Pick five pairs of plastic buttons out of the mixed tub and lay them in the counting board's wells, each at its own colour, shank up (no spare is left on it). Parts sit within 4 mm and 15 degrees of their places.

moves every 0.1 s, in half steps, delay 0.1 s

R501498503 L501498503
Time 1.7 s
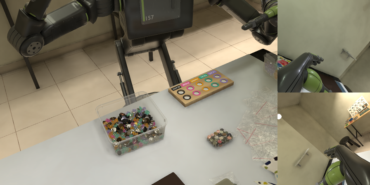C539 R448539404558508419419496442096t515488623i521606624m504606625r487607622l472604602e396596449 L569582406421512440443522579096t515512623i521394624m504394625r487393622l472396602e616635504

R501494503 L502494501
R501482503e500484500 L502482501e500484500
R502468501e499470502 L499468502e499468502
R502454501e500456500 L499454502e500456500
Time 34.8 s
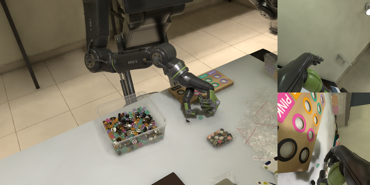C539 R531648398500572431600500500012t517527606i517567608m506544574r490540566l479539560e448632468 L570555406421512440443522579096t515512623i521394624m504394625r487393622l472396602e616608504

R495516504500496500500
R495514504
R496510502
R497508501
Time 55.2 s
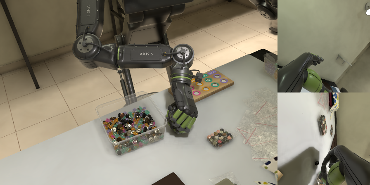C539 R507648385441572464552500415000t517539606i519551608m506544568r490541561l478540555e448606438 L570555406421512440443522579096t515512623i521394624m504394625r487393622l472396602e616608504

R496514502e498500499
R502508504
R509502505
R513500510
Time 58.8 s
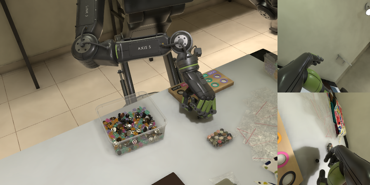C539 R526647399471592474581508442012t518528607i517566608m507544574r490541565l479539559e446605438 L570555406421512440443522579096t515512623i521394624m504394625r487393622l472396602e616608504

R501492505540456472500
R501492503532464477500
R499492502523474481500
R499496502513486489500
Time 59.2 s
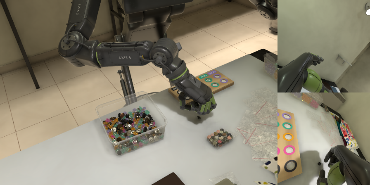C539 R528645400495600495596503472012t517528607i517566608m507544574r490540566l479539559e438603438 L570555406421512440443522579096t515512623i521394624m504394625r487393622l472396602e616608504

hold
hold
hold
R499498502505508496500
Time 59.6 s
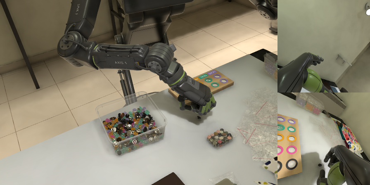C539 R528645400500600500597500478012t517528607i517566608m507544574r490540566l479539559e438603438 L570555406421512440443522579096t515512623i521394624m504394625r487393622l472396602e616608504

R499498502511518493500
R499500502518530490500
R501500503525540485500e488514512
R501504503527544481500
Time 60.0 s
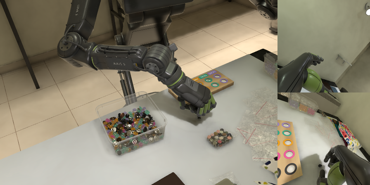C539 R528645401505600508594498465012t517528607i517566608m507544574r490540566l479539559e437604439 L570555406421512440443522579096t515512623i521394624m504394625r487393622l472396602e616608504

R501506503526544483500
R501512503528544484500
R501512503526542483500
R501512503522534487500
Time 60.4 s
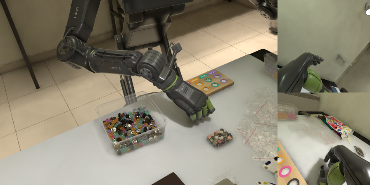C539 R529647402524594523577497436012t517528607i517566608m507544574r490540566l479539559e434609443 L570555406421512440443522579096t515512623i521394624m504394625r487393622l472396602e616608504

R501508503514524492500
R501502503508512495500
hold
hold
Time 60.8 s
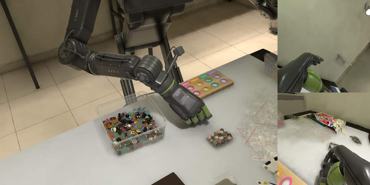C539 R530649402535589529563500422012t517528607i517566608m507544574r490540566l479539559e433613447 L570555406421512440443522579096t515512623i521394624m504394625r487393622l472396602e616608504

hold
R501506498
R503512495498498499500
R505516496
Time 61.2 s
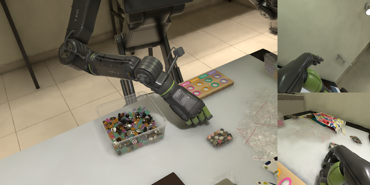C539 R530650402535589529563500423012t517528607i517566608m507544574r490540566l479539559e433613447 L570555406421512440443522579096t515512623i521394624m504394625r487393622l472396602e616608504

R505516496500498500500
R504512498
R500508500
hold
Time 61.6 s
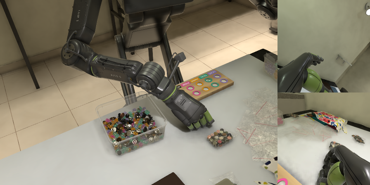C539 R531653401535589529564500423012t518528607i517566608m507544574r490540566l479539559e435614447 L570555406421512440443522579096t515512623i521394624m504394625r487393622l472396602e616608504

hold
hold
Rt500505500i501495500
hold
Ri501495500
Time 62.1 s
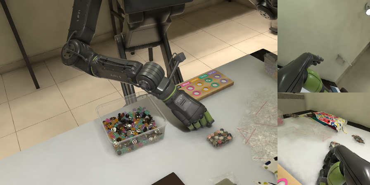C539 R531653401535589529564500423009t518530606i518564608m507544574r490540566l479539559e435614447 L570555406421512440443522579096t515512623i521394624m504394625r487393622l472396602e616608504

Ri500495500
Rt499501500i500495500
Rt499502500i500495500
Rt499501500i500499500
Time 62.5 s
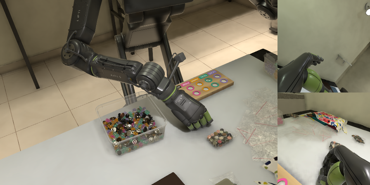C539 R531653401535589529564500423003t518533606i518558608m507544574r490540566l479539559e435614447 L570555406421512440443522579096t515512623i521394624m504394625r487393622l472396602e616608504

Rt500501499i500499499r500500499
Rt500502498i500497498m500500497r500500497l500501498
Rl501500497
Rt500503499i501496499m500500497r500500497l501500497
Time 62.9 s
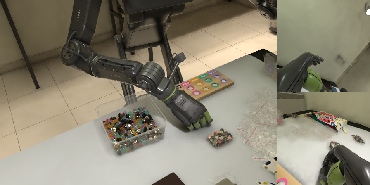C539 R531653401535589529564500423001t518534605i519557607m507544572r490540564l479539558e435614447 L570555406421512440443522579096t515512623i521394624m504394625r487393622l472396602e616608504

Rm500500497r500500497l501501498
Rm500500497r500500497l500500498
R499502502t500502500i500496499m500500497r500500497l500500498
Rt500502500m500500497r500501498l500500498
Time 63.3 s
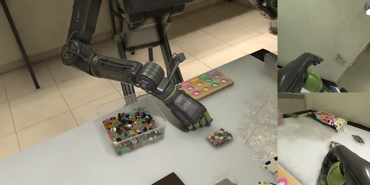C539 R531653401535589529564500423000t518535605i519556607m507544568r490540560l479539555e435614447 L570555406421512440443522579096t515512623i521394624m504394625r487393622l472396602e616608504

Rm500500497
Rt500503500i500498500m500501498r499501499l500501499
R499496502i500498500r499501499
R499492502l500501499
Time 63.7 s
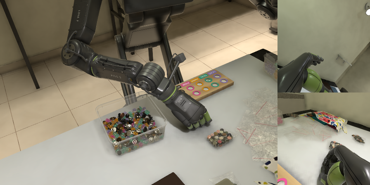C539 R531654401535589529564500423000t518538605i519552606m507545565r490541559l479540553e435614447 L570555406421512440443522579096t515512623i521394624m504394625r487393622l472396602e616608504

R499488502t500502500i500498500r500501499l500501499
R497484501t500502499i500498499r500501499
R499478502t500503499i501497499
R499472502
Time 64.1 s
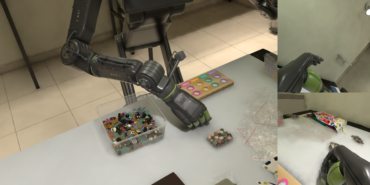C539 R531652401535589529564500423000t518539605i519551607m507545565r490542557l478541552e435613446 L570555406421512440443522579096t515512623i521394624m504394625r487393622l472396602e616608504

R499474502
hold
Rt500501500i500499500
R499498502m500499501r500500501l501500501
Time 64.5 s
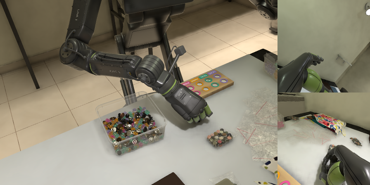C539 R531648401535589529564500423000t518539605i520551607m507545565r490542557l478541552e435612445 L570555406421512440443522579096t515512623i521394624m504394625r487393622l472396602e616608504

R497496501496498502500i499500500m500499502r500500502
R496496500491492507500t500496501i499505500m500499504l501498502
R492494498483484513500t499491501i498512500m499500506r500497504l501498503
R490490494473476521500t499489501i498514500m499500506r500498504l501498504
R488488493468470527500m500500505r500499504
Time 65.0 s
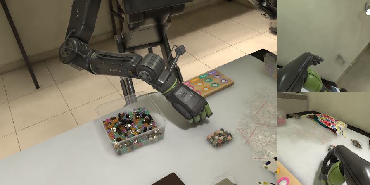C539 R530647400529592525569499427000t518535606i519556607m507544569r490541560l479539554e435611444 L570555406421512440443522579096t515512623i521394624m504394625r487393622l472396602e616608504

R487490495467468529500t500497500m500500502r500500502l500500502
R489490496471472525500m500500501r500500502l500500502
R490492497477478519500r500500502
R494494499486486512500r500500502
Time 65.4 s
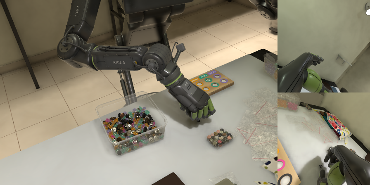C539 R527646398506600506583499445012t517528607i517566608m506544574r490540564l479539558e436605440 L570555406421512440443522579096t515512623i521394624m504394625r487393622l472396602e616608504

Rl500501501
hold
R499498502500500500500
hold
R499498502497496498500
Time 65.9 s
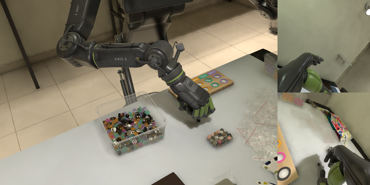C539 R526645397500600500587500450012t517528607i517566608m506543574r490540566l479539559e436604439 L570555406421512440443522579096t515512623i521394624m504394625r487393622l472396602e616608504

R499498502490484497500
R502498501484470495500
R502498501476456493500
R502498501473446491500
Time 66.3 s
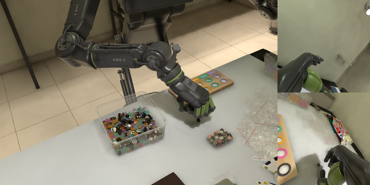C539 R527645397502600493592496461012t517528607i517566608m506543574r490540566l479539560e435603439 L570555406421512440443522579096t515512623i521394624m504394625r487393622l472396602e616608504

R502498501470444492500
R503498499468444491500
R504498500469442489500
R503500499471442490500
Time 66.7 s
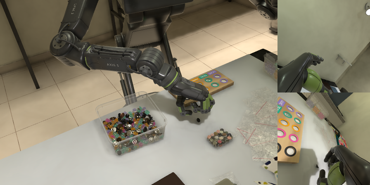C539 R528645396515596474599486503012t517528607i517566608m506544574r490540566l479539560e431602440 L570555406421512440443522579096t515512623i521394624m504394625r487393622l472396602e616608504

R503502499468442491500
R503504502468444491500
R503506502468444491500
R502506501468442491500
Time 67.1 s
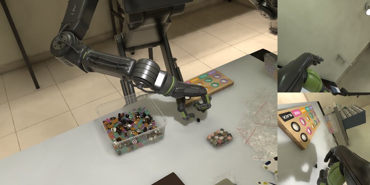C539 R529645395532588464589485542012t517528607i517566608m506544574r490540566l479539560e432604440 L570555406421512440443522579096t515512623i521394624m504394625r487393622l472396602e616608504

R503506499468442491500
R503506499472448493500
R502504501478460494500
R500502500486474496500
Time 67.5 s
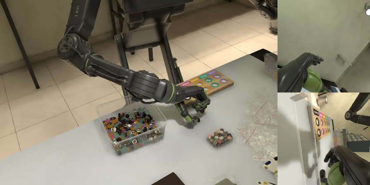C539 R531647395555575464560495580012t517528607i517566608m506544574r490540566l479539560e437605440 L570555406421512440443522579096t515512623i521394624m504394625r487393622l472396602e616608504

R498498499492488498500
hold
R499498502
hold
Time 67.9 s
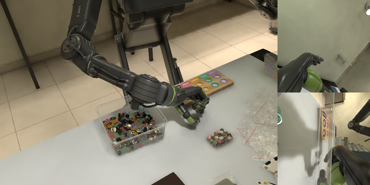C539 R531647395561572466550500587012t517528607i517566608m506544574r490540566l479539560e439605439 L570555406421512440443522579096t515512623i521394624m504394625r487393622l472396602e616608504

R498502503
R497506505500496500500
R494512506500492500500
R497514505500494500500e506498497
R497514505500496500500
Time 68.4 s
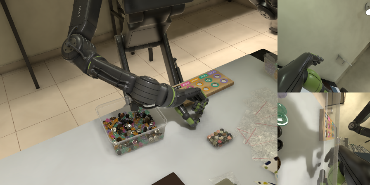C539 R531649396561572467547500588012t517528607i517566608m506544574r490540566l479539560e440606439 L570555406421512440443522579096t515512623i521394624m504394625r487393622l472396602e616608504

R496510502
R498506503
hold
hold
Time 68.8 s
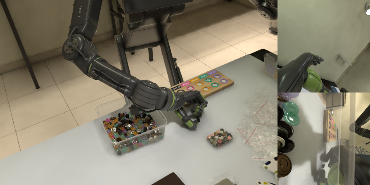C539 R531652397562572468545500589012t517528607i517566608m506544574r490540566l479539560e440606439 L570555406421512440443522579096t515512623i521394624m504394625r487393622l472396602e616608504

hold
Rt500505500i500495500
hold
Ri500495500
Ri501495500
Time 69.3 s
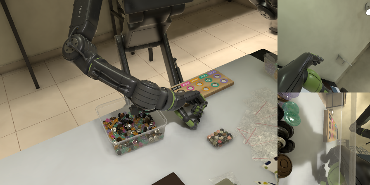C539 R531652397562572468545500589006t517532607i518562608m506543574r490540566l479539560e440606439 L570555406421512440443522579096t515512623i521394624m504394625r487393622l472396602e616608504

Rt500501500i500495500
Rt501502500i501495500
Rt501503500i501495500
Rt500499499i500499499
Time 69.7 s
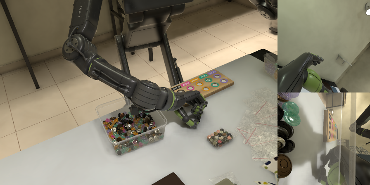C539 R531652397562572468545500589002t517533607i518558608m506543574r490540566l479539560e440606439 L570555406421512440443522579096t515512623i521394624m504394625r487393622l472396602e616608504

Rt500502498i500497498m500500499r500500498l500500499
Ri500497497m500500497r500500497l500500497
Rt500504499i500497499r500500497
Rm500500497r500500497l501500497
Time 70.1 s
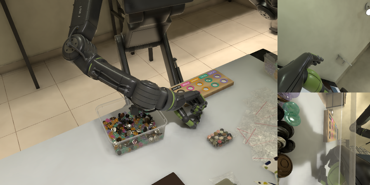C539 R531652397562572468546500589001t517534606i519557608m506544572r490540564l478539558e440606439 L570555406421512440443522579096t515512623i521394624m504394625r487393622l472396602e616608504

Rm500500497r500500497
Ri501497498m500500497l501501498
Rt501503498m500500497r500501498l500501498
hold
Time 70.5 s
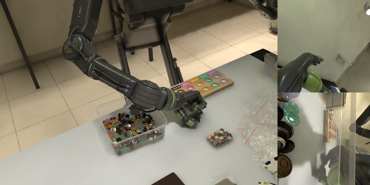C539 R531652397562572468545500589001t517534607i519557608m506544568r490540561l479540555e440606439 L570555406421512440443522579096t515512623i521394624m504394625r487393622l472396602e616608504

hold
R499500502m500501499r500501499l500500499
R499498502
R499494502
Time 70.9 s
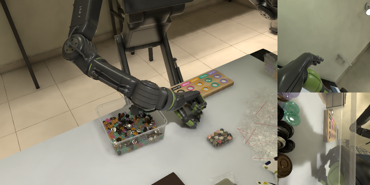C539 R531652397562572468546500589001t518534606i519557608m506544566r490541559l479541553e440606439 L570555406421512440443522579096t515512623i521394624m504394625r487393622l472396602e616608504

R499490502
R499482502
R499478502
R497476501501500503500
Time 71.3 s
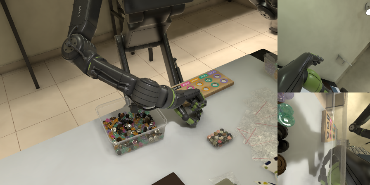C539 R531650397562572468546500589001t518534606i519557608m506545566r490541559l478540553e440605439 L570555406421512440443522579096t515512623i521394624m504394625r487393622l472396602e616608504

R500476500508506510500
R500482500519518523500
R500488500528526535500
R500490500534530541500
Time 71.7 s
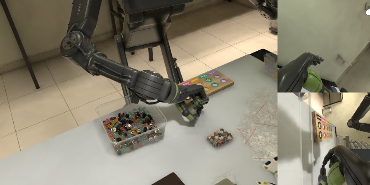C539 R531646396554579470551498586001t518534606i519557608m506545566r490541559l478540553e440602437 L569555406421512440443522579096t515512623i521394624m504394625r487393622l472396602e616608504

R501490498533532543500
R499488497535532544500
R499490497534530541500
R499490497529528538500
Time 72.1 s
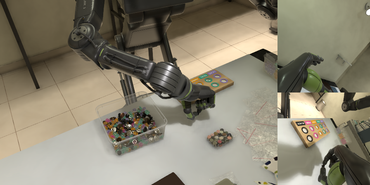C539 R530645397517598488572496569001t518534606i519557608m506545566r490541559l478540553e450594432 L570555406421512440443522579096t515512623i521394624m504394625r487393622l472396602e616608504

R498492499520520528500
R497494501509510512500
hold
hold
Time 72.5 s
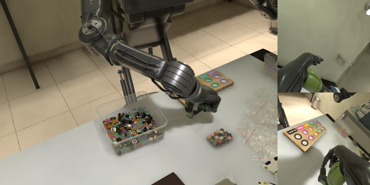C539 R529644397500600500580500560001t518534606i519557608m506545566r490541559l478540553e459590430 L570555406421512440443522579096t515512623i521394624m504394625r487393622l472396602e616608504

hold
R498498511503512499500e482500499
R497500521508524498500t500502499i500497499
R491500532515540497500m500500501l500500501
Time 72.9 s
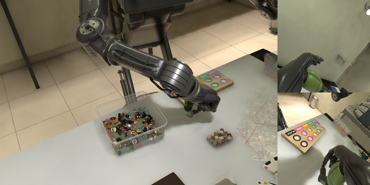C539 R529644398500600502584499555001t518534606i519557608m506545566r490541559l478540553e457590430 L570555406421512440443522579096t515512623i521394624m504394625r487393622l472396602e616608504

R490498541520552498500r499500501
R488498544521558496500m500499501
R487500546521558496500r500500501
R487500546521560496500
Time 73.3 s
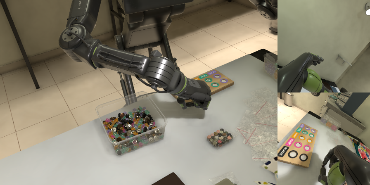C539 R527644407505599515598492518001t518534606i518557608m506544567r490541560l478541554e442595433 L570555406421512440443522579096t515512623i521394624m504394625r487393622l472396602e616608504

R488500544521560496500
R487500546523560497500e434506526
R487502546523558497500
R485502545521560496500
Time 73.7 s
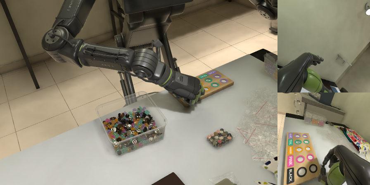C539 R525644415515596524597490478001t518534606i518557608m506544567r490541560l478540554e427598439 L570555406421512440443522579096t515512623i521394624m504394625r487393622l472396602e616608504

R485504542521560496500
R484504544523558497500
R487504541521556496500
R490502533518546497500
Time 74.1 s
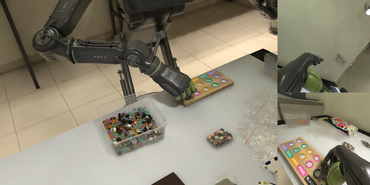C539 R522645426531590530575495434001t518534606i518557608m506544567r490541560l478540554e416601446 L569555406421512440443522579096t515512623i521394624m504394625r487393622l472396602e616608504

R491502523513534498500
R494500510505518499500
hold
Rt500501500m500500501l501500501
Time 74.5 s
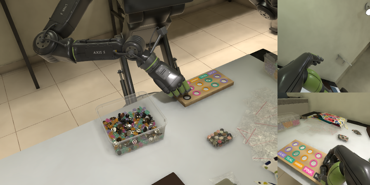C539 R521645430539587529559500419001t518534606i518557608m506544567r490541560l478540554e413606452 L569555406421512440443522579096t515512623i521394624m504394625r487393622l472396602e616608504

hold
R501500503
R501508503
R500514500
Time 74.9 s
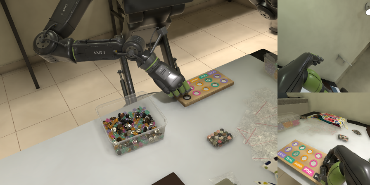C539 R521646430539587529559500420001t518534607i518556608m506543568r490541560l479540555e413606452 L569555406421512440443522579096t515512623i521394624m504394625r487393622l472396602e616608504

R498514499
R499512502
hold
hold
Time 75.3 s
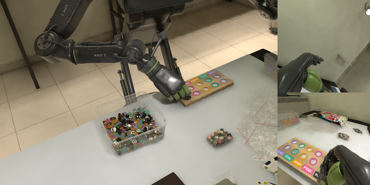C539 R521649430539587529560500420001t518534607i519556608m506543568r490541560l479540555e413607453 L569555406421512440443522579096t515512623i521394624m504394625r487393622l472396602e616608504

hold
Ri500499499
Rt499500500i500499500
Rt500498500i500502500
Rt500495500i499504500
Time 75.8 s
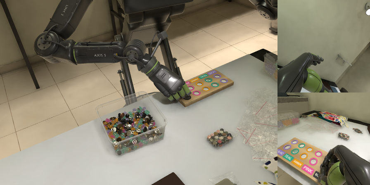C539 R521649430539587529560500420001t518534607i518557608m506544568r490541560l479540555e413607453 L569555406421512440443522579096t515512623i521394624m504394625r487393622l472396602e616608504

Rt500493500i499508500m500500502r500500501l500500501
Rt500494500i499508500m500499503r500499503l500500502
Ri499507500m500499503r500498503
Ri499505500m500500504r500499503l500500502
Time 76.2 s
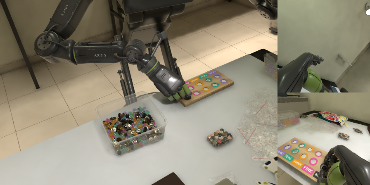C539 R521649430539587529560500420011t518527606i518563607m506543570r490541562l479540556e413607453 L569555406421512440443522579096t515512623i521394624m504394625r487393622l472396602e616608504

Rt499500500i500499500r500500503l500499503
Rt500504499i501495499m500501501r500501501l500499501
Rt500506498i501493498m500500497r500500497l500500498
Rt500506498i501494498r500500497l501500497
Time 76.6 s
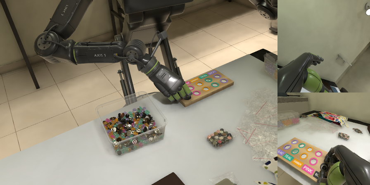C539 R521649430539587529560500420012t518527606i518565607m506543573r490540565l478540559e413607453 L569555406421512440443522579096t515512623i521394624m504394625r487393622l472396602e616608504

R500496500t500505499m500500497r500500497l501501498
Rt500498502i499504502m500500502r500500502l500500502
R499492502m500501504r500501503l500500502
R499486502
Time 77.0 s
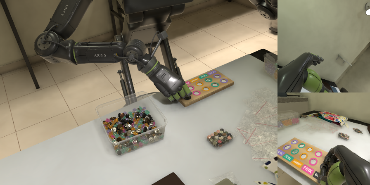C539 R521649430539587529560500420006t518532605i518562607m506543571r490540563l479540557e413607453 L569555406421512440443522579096t515512623i521394624m504394625r487393622l472396602e616608504

R497480501493496508500r500500502l500500501
R495478504481486521500
R496476507471480529500
R498476508469478533500l500499501
